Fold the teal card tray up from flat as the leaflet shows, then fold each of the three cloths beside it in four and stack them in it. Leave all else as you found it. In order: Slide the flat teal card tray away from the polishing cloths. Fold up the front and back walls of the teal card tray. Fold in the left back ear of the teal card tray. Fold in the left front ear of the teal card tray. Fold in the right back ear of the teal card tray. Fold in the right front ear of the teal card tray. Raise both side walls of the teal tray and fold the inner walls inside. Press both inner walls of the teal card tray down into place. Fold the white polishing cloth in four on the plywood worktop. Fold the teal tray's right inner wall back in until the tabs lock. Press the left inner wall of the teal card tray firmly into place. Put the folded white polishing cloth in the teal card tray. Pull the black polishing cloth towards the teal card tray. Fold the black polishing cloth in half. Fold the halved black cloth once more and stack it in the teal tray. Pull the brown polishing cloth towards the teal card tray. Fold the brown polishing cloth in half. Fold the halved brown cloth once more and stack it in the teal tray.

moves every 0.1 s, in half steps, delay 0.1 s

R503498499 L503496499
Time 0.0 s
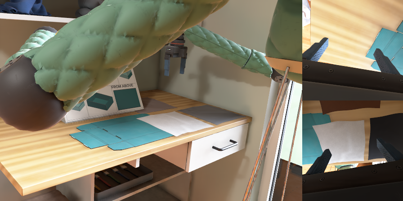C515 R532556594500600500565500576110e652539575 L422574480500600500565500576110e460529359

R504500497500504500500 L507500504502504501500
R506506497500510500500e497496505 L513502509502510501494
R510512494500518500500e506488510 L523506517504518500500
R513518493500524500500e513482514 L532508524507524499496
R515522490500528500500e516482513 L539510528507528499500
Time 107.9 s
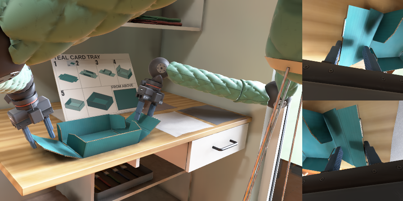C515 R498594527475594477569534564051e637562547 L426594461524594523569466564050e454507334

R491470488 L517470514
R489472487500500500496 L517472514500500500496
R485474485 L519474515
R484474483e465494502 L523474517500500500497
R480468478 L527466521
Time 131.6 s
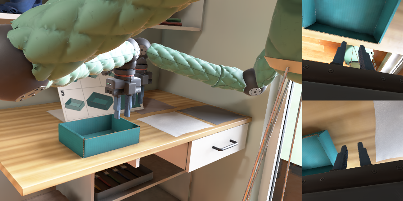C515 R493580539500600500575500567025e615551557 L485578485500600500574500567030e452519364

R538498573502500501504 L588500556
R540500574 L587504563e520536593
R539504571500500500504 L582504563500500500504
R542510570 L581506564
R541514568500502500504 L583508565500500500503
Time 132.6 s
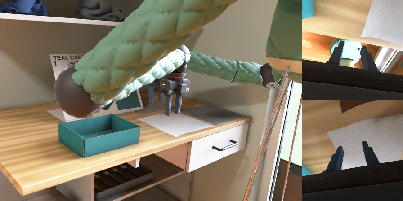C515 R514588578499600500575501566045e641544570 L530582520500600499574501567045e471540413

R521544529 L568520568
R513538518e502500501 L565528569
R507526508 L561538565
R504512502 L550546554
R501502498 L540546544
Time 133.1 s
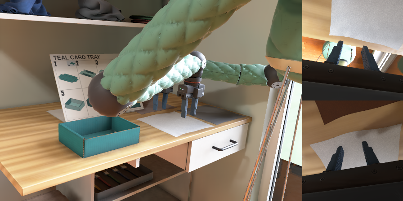C515 R518598585500600500575501566045e644544570 L546590537499600499574501567045e482544429

L529536531e531506535
L519526519e520500527
L509512509
hold
hold
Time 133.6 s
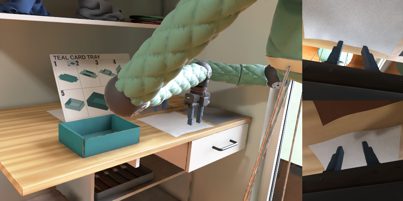C515 R518599585500600500575500566045e644544570 L553599545499600500574501567045e490546436

hold
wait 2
R500496496 L499498497
R498496495 L497498496
hold
hold
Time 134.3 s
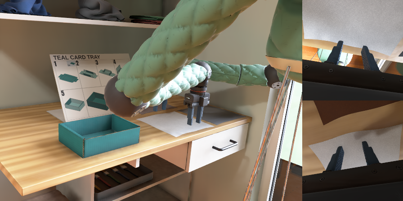C515 R518599585500600500575500566045e643544570 L553599545499600500575500567045e490546436

hold
R501504498 L502502496
R501510498 L502510496
R500514496 L502514496
R500516496 L500516496
R502518496501500498500 L500518496501502498500
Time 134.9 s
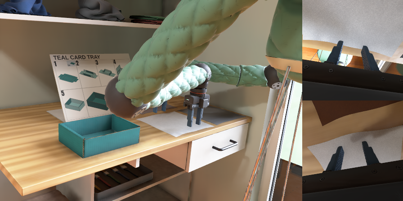C515 R517601585500600500575500566045e643545569 L553602545499600500574501567045e490547435

R501518498 L502516496
R499516497 L502514496
R501510498 L502510496
R501502498 L499504497
hold
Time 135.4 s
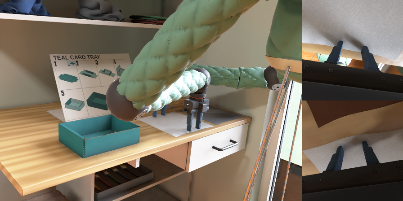C515 R517606585500600500575500566045e643546568 L553606544500600500575500566045e491548434

R501500498
hold
R501500498500500500490 L501500498500500500491
R501500498500500500490
R502500496501500498490 L499500497500500500490
hold
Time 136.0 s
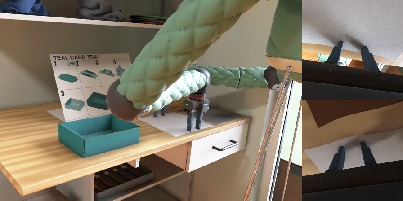C515 R517606585500600500575500566035e643546568 L553606545500600500575500566036e491548435

R501500498500500500504 L499500497500500500504
hold
hold
hold
R502500496500500500490 L501500498500500500490
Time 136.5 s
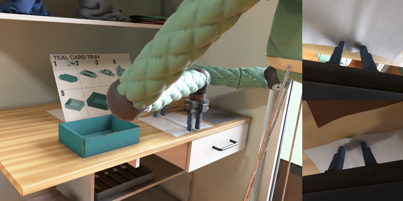C515 R518606585500600500575500566039e643546568 L553606545500600500575500566039e491548435

R502500496500500500490 L501500498500500500490
R501500498501500498495 L501500498500500500490
R501500498501500498504
L500500496500500500504
hold
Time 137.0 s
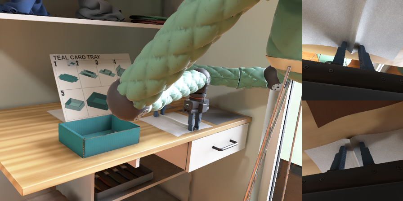C515 R518606585500600500575500567033e643546568 L553606545500600500575500566033e491548435

R502500496500500500490 L499500497500500500490
R502500496500500500490 L501500498500500500490
R501500498500500500490 L502500496500500500490
R501500498500500500504 L500500496500500500503
R501500498501500498497 L499500497500500500497
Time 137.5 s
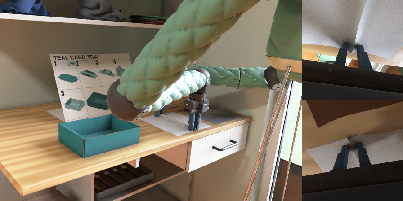C515 R518606585500600500575500567024e643546568 L553606545500600500575500566023e491548435

hold
hold
hold
R501500498500500500492 L502500496500500500492
hold
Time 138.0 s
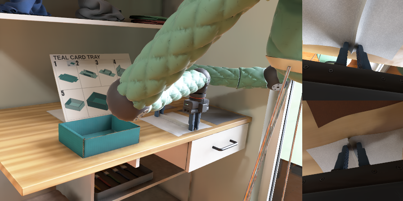C515 R517606585500600500575500567013e643546568 L553606545500600500575500566013e491548435

hold
R502500496500500500496 L499500497500500500496
hold
hold
R503500499501500498497 L501500498500500500497
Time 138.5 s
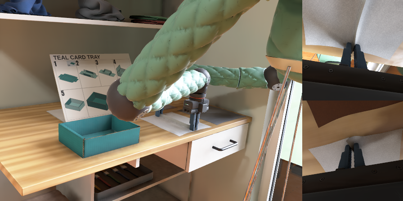C515 R517606584500600500575500567008e643546568 L553606545500600500575500566008e491548435

hold
R501500498500500500504 L500500496500500500504
R501500498500502500495 L500500496500500500495
hold
L501500498
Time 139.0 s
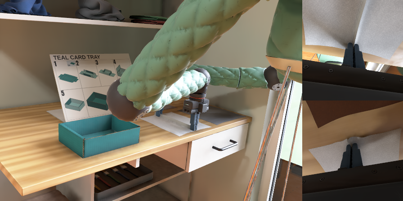C515 R518606585500600500575500566002e643546568 L553606544500600500575500566002e491548435

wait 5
R502492496 L501492498
R502482496 L501482498
R501470498 L499470497
R499460497 L500462496
R500456496 L502458496e489486512
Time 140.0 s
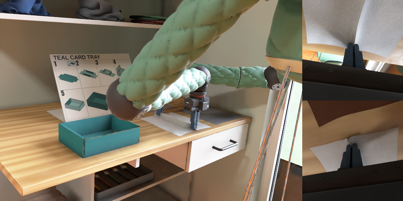C515 R518603585500600500575500566002e643545568 L553603545500600500575500566002e491548435

R500456496 L502456496
R499454497 L499454497
R498452499 L499452497
R499452497 L499454497
R501454498 L501456498
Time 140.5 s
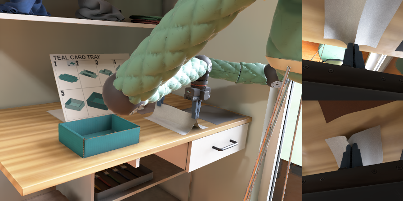C515 R517592584500600500575500566002e643543571 L553592544500600500575500566002e488545437

R501454498 L501454498
R502454496 L501456498
R502460496 L502460496
R499464497 L499464497e491484513
R499470497 L499470497
